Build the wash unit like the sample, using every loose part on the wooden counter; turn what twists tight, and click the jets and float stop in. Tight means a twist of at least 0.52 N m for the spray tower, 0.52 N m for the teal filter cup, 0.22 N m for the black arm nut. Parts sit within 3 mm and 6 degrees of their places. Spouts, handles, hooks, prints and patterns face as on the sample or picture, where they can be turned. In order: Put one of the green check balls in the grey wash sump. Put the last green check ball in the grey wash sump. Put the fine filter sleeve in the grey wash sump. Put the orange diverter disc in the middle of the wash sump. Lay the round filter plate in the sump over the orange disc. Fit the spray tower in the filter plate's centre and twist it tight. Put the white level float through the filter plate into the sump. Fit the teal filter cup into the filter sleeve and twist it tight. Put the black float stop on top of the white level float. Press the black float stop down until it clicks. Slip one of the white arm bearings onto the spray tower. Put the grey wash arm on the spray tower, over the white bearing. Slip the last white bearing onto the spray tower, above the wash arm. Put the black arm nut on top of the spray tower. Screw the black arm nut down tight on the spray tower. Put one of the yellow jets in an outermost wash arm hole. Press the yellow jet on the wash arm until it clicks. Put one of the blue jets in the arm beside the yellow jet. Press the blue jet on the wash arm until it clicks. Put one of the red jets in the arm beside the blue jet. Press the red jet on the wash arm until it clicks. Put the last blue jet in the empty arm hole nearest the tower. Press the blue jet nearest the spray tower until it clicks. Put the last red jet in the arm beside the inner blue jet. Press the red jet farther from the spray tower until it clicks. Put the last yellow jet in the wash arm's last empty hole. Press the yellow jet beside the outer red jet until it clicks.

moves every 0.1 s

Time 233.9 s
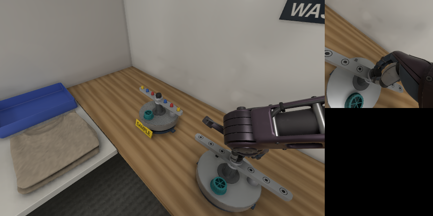C539 R555593307500600500584500554019t512522604i521553605m506554605r492535548l482534544e578512257

R499500500500520499500t506537481m498481490l500501499e476490510
R499499500500520499500r499501499e477492509
R499499499500521500500e477493508
R500499499500521500500
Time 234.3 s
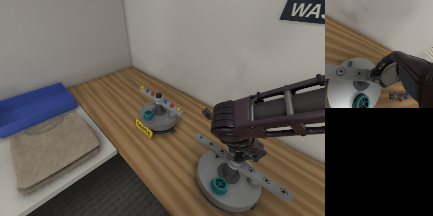C539 R555594307500600500597500524018t514523604i518554605m501553605r491536547l482535543e569509261

R500499499500521500500t504536482i499479492m503483492e481497507
R499499499500521500500
R499499499500521500500
R499499500499520500500
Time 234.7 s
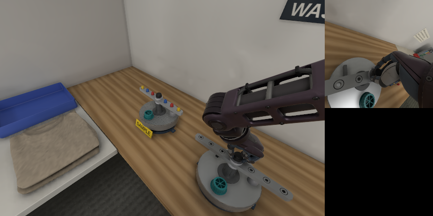C539 R555593306500600500600500494017t514523604i519555606m499551604r491536547l482535543e563509264

R500499500500520500500t502536482i498478491m505484492
R499499499500520500500e490503507
R499499499500516500500
R499499500500509500500t500536482e492499503
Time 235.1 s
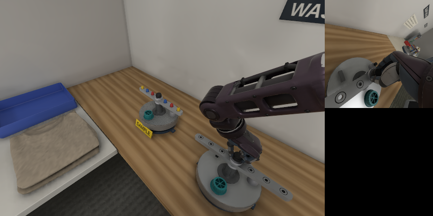C539 R555593306500600500595500470018t514523604i515555605m503553605r491536547l482535543e560510266

hold
hold
hold
R499499497t499520493i502487496m501491496
R500499493t501500500i500500501m500499500
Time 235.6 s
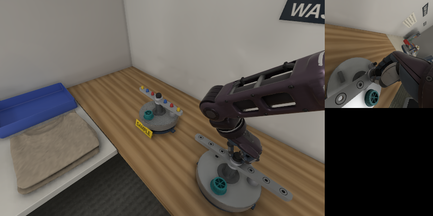C539 R555594306500600500595500469019t514522604i516555605m503552605r491536547l482535543e559510266

R501499491t500498500i499502500m500502500
R502500490t499497500i498504500m499505500e507499496
R501500492t497492499i499511499m500512500r500500501l500500501e506501498
Rt497481499i502522500m501522500r501497503l501497503
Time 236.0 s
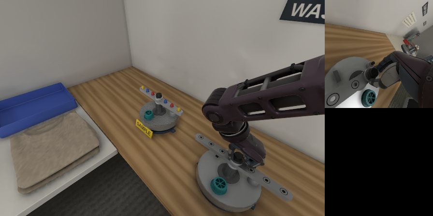C539 R556593304500600500595500469034t514514604i515562606m502560605r491536547l481535543e561509265

Rt497475498i503521500m502523500r500499504l500499503
Rt499484500i504514500m502517500r500498504l501499505
Rt500495500m502508500r500500505l500500504
Rt500503501i502502500
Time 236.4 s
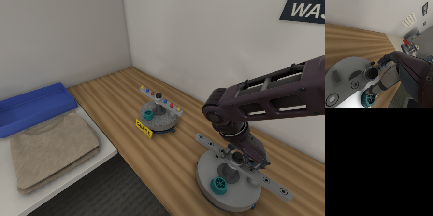C539 R556594303500600500595500469072t513496604i518580606m505580606r492534553l482533548e561509265

R506499503500496500500r500500503l500499502
R517500509500489499500l500500501
R523500512500484499500r500500501e511499494
R519500511500482500500e510498493
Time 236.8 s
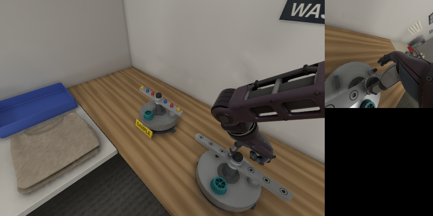C539 R562594307500600500599500485074t512494604i519581606m505580606r492534555l482533550e564509264

R514499509500482500500i501500500
R512499506500482500500t501506501
R511499503500482500500t499509501
R509499499501482500500t496510501
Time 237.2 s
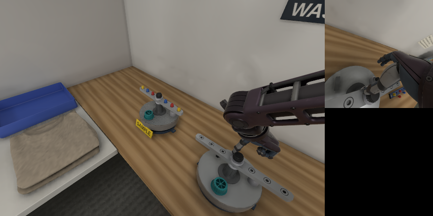C539 R567593310500600500600500509074t519494604i520581606m505580606r492534555l482533550e569509260

R505499496500482500500t493510501
R501500494500481499500t489508501e517500488
R497500493500481499500t488506501e518502489
R493501492500481500500t486501501e518504490
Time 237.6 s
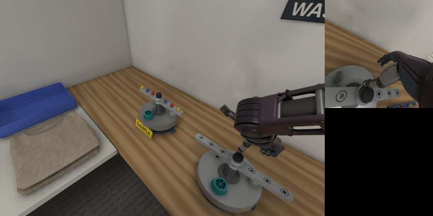C539 R567593309500600501594500533061t527506605i520581606m505580606r492534555l482533550e574508256

R490501493499481500500t482497500e517506493
R487501496499480500500t478492499e515507495
R486502499499480500500t475485498
R484502502500479500500t473479497
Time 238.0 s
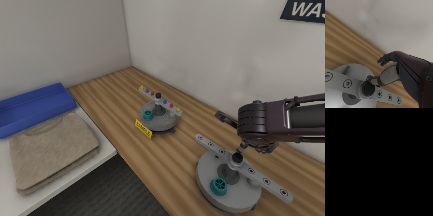C539 R562593311500600500583500555049t523519605i520581606m505580606r492534555l482533550e579510253

R484502504500479499500t473473496
R484502506499480499500t472468494
R487502507499480500500t476464492
R491502508500480500500t481461489
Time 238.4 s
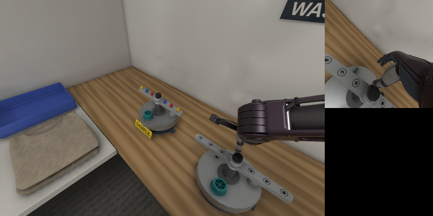C539 R559593316500600500566500575052t504515605i520581606m505580606r492534555l482533550e580512254

R496501510500481500500t486459487e515514498
R501501512500482500500t491461487e518517497
R504500510500486500500t496467488
R502498503500492500500t500475491
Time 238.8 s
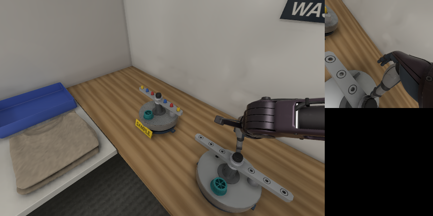C539 R560594322501600501548499588076t501492602i520581606m505580606r492534555l482533550e586517253

Rt500482493
Rt503486494
Rt504488495
R496499497t505489496
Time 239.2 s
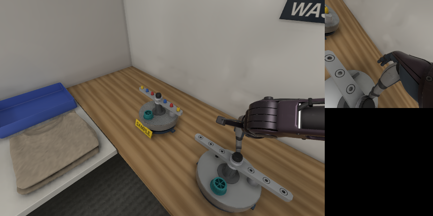C539 R560594322501600501547499589076t504492602i520581606m505580606r492534555l482533550e586518253

R486499494t506491497
R477499489t507492497
R476500481t508492498
R482500472t509495499i500497499m500496499
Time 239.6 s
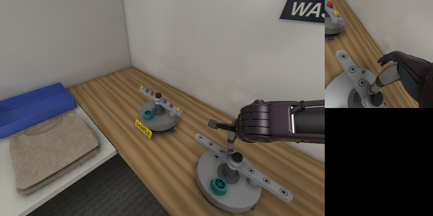C539 R554594317501600500546500589075t511492602i520581606m505580606r492534555l482533550e585516254

R495499465t503502501m500496500
R504500466t501509503i500497500m500495500e511493481
R505501478t500508502i500494500m500495500
Rt500506501i500494500m500495500
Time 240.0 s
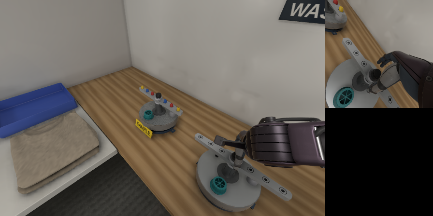C539 R555593307500600501547499588061t512500605i520575605m505574605r492534555l482533550e588514249

R498500499499500500500m500495500
Rt500504500i500495500m500495500
Rt500504500i500494500m500495500
Rt500504500m500495500
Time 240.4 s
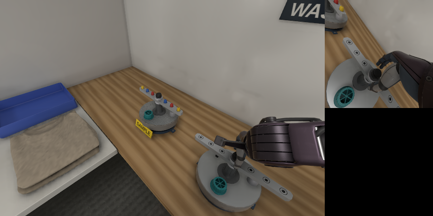C539 R555594307500600500547500588052t512505605i520569605m505569605r492534555l482533550e588514248

Rt500504500i500495500m500495500
Rt500504500i500495500m500495500
Rt500504500i500495500m500495500
Rt500504500i500495500m500495500
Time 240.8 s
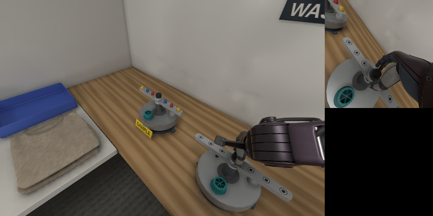C539 R555593307500600500547500588041t512509605i520563605m505563605r492534555l482533550e588514248

Rt500505500i500495500m500495500
Rt500505500i500495500m500495500
Rt500505500i500495500m500495500
Rt500505500i500495500m500495500
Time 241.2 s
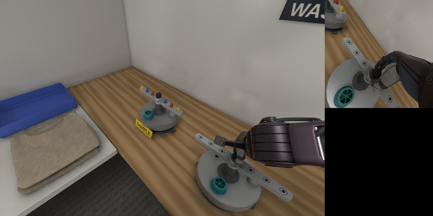C539 R555594307500600500547500588030t512514605i520557605m505557605r492534555l482533550e588514248

Rt500505500i500495500m500495500
Rt500505500i500497500m501500500
Rt500506500i500501500
Rt500506500
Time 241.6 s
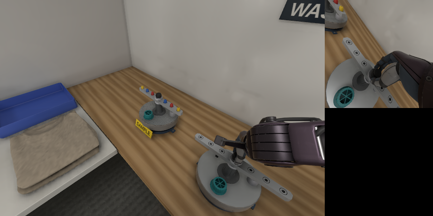C539 R555593307500600500547500588023t512520605i520556606m506556606r492534555l482533550e588514248

Rt501506499i499495499m500494499
Rt501511497i499490498m499490497r500500498l501500498
Rt501511497
R498499500500504500500t502519494i498488496m499488495r500500498
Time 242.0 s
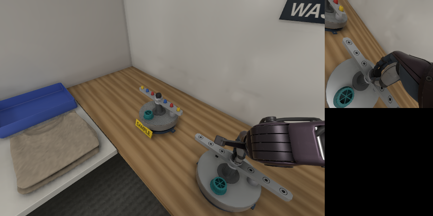C539 R555593307500600500547500588020t512520605i521553606m505554606r492534553l482533548e588514248

R498499499500512500500t503527490i497486495m499486493r500500498l500500498
R498499499500518500500r500500498
R498499499500521500500t504530487i497484493m500484492r500500498l500500498
R499499499500521500500r500500498l501501498e483495513
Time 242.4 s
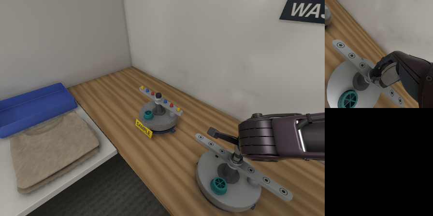C539 R555594306500600500567500574019t513522604i520554605m505554605r492534551l482533546e584514252

R498499499500521499500t504533485i498482492m500483491r500500498e479491513
R498499499500521499500t504536483i497480492m499481490r500500498l500501498e475489512
R498499499500521500500r500500498
R498499500500521500500t504535483r500501498l500500498e482496510
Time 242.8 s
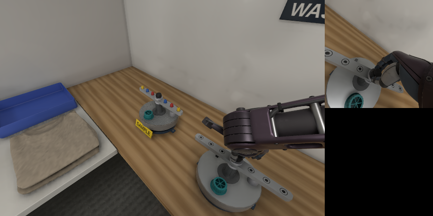C539 R555594306500600500586500551019t512522604i518554605m505554605r492534549l482534544e576510257

R498499499500521500500i498479491l500501499e482496510
R498499499500520500500e477492509
R498499499500520500500
R497499499500521500500r499501499e479496508
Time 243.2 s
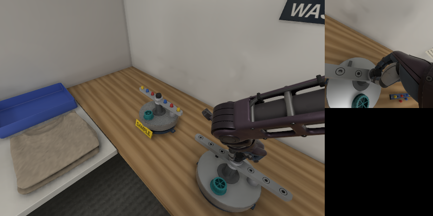C539 R555594306500600500597500525019t512522604i518554605m506554605r492535548l482535543e569508260

R498499499500521500500
R497499499500521500500
R497499499500521500500
R497499500500521500500
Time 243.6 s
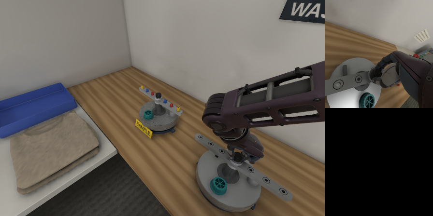C539 R555594306500600500600500495019t509522604i518554605m507554605r491536547l482535543e563509264

R497499499500521500500e491504507
R497499499500516500500
R497499499500509500500t510535483m497479489
Re497499501
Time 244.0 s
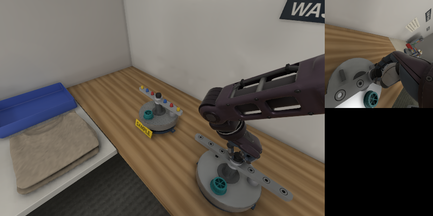C539 R555593306501600500597499477019t507523604i518554605m508555605r491536547l482535543e560510266

Rt512535483m497478488
hold
R497499499t510528489i499485494m497483492
R499499496t503510498i500494499m501493498
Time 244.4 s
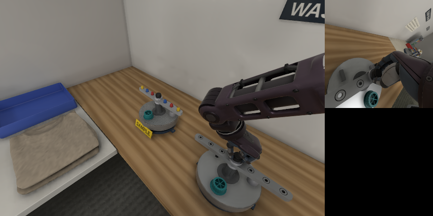C539 R555594306501600500597499477019t509522604i518554605m505555605r491536547l482535543e560510266

R500498493t499499500i500501500m504501500
R502499492t498497500i499503500m502503500
R502499491t498496499i499505500m502506500
R502500494t501485499i500517499m501516499r500500503l500498502
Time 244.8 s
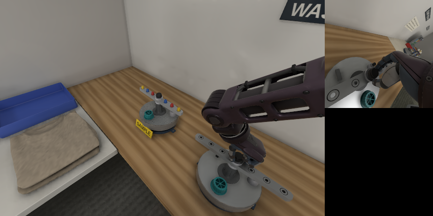C539 R556593304500600500597500477028t508518604i518558606m508558605r491536547l482535543e562509265

R501500498t503477500i501524500m501524500r500499503l500499502
Rt504481501m500520500r500498506l500498504
Rm499511500r500499504
Rt502498500m498503500r500500503
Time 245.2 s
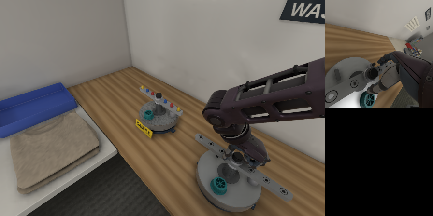C539 R556593304500600500597500477070t511497605i519581605m508580605r491534553l481533547e562509264

R505500503500496500500m497501500r500500502l501500501
R516500510499489500500i501500500l501500501e507499496
R522500513499484500500r500500502l501500501e510499494
R518499513500482500500l500500501
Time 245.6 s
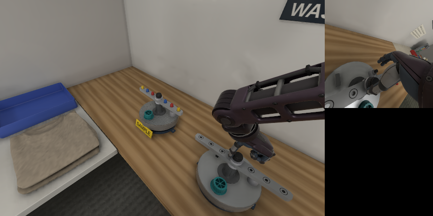C539 R562594307500600499600500492074t511494604i520581605m505581606r491534555l482533548e564509263

R513499510501482500500l500500501
R511499508501482500500t502506502l500500502
R512499505500482500500t502509502
R512500502500483500500t501513503
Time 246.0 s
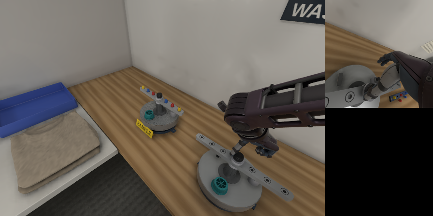C539 R566593310500600499598500518080t516485602i520581605m505581606r491534555l482533550e570509260

R510500499500482500500t500518503e520502488
R508500496500482499500t496522504e525505487
R505500495501482499500t492525503e523506488
R502501495501482500500t490526503
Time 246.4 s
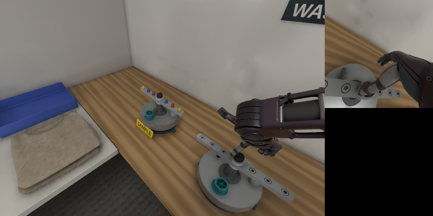C539 R566593310500600500592500539080t527488602i520581605m505581606r491534555l482533550e578510256

R498501496500482500500t486526502
R496501498499481500500t483524502
R494501501500481499500t480521501
R493501504500481499500t478518500
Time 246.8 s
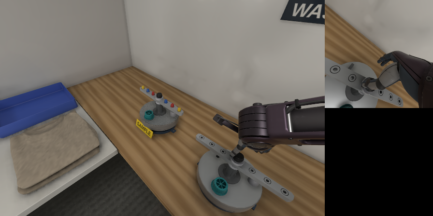C539 R561593311500600500578500563065t527503604i520581605m505581606r491534555l482533550e580510254

R492501507500481500500t477515500e511509498
R493501510500481500500t478511500e514512499
R496501512500481500500t476509498
R499500514500481500500t479507498
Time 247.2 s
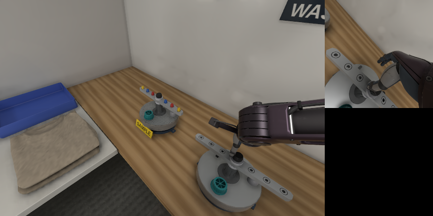C539 R557594316500600499560501580064t514504605i520581605m505581606r491534555l482533550e583514254

R502500517501481500500t481507498
R508500519501481500500t483508498
R510501515501485499500t485508498
R505500507t499497500
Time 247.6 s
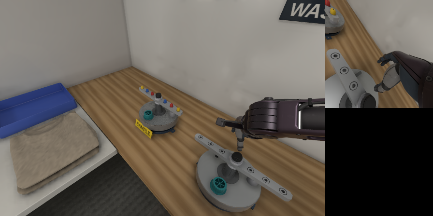C539 R559594322500600500541500591058t497510603i520581605m505581606r491534555l482533550e586517253

R498499502500497500500t512490502
Rt514489502
Rt511493501
R498500499t506497500
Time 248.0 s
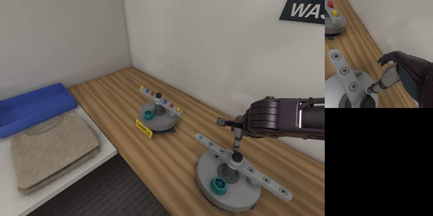C539 R559594322500600500540500592069t510499605i520581605m505581606r491534555l482533550e586517253

R489500495
R480499490
R481499482
R489499475t500503500i500496500m500495500e501492491
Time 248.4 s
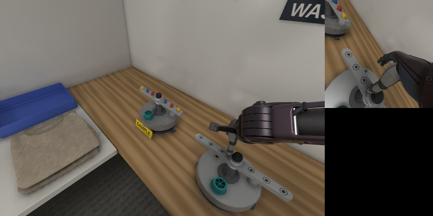C539 R553594317500600500540500592070t513498605i520581605m505581606r491534555l482533550e585516254

R500500468e508492483
R506500466i500496500e512494479
R505500477t500502500i500496500m500495500
Rt500502500i500496500m500495500
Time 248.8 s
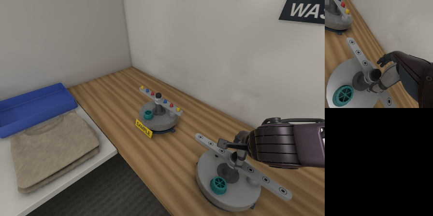C539 R554593307500600500540500592060t513502605i520575605m505574606r491534555l482533550e588514247

Ri500496500m500495500
Rt500502500i500495500m500495500
R499499500m500495500
Rt500502500i500495500m500495500
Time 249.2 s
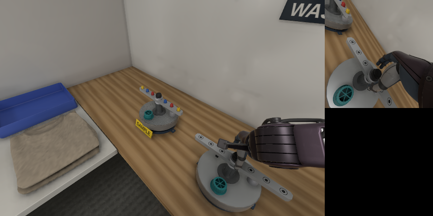C539 R555593307500600500540500592053t513504605i520570605m505569606r491534555l482533550e589513247

Ri500495500m500495500
Rt500502500i500495500m500494500
Rt500502500i500495500m500494500
R499500500i500495500m500494500
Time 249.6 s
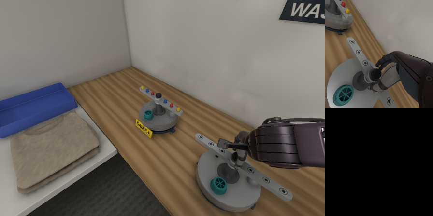C539 R555593307500600500540500592045t513505605i520565605m505562606r491534555l482533550e589513247

Rt500502500i500495500m500494500
Rt500503500i500494500m500494500
Ri500494500m500494500
Rt500503500i500494500m500494500
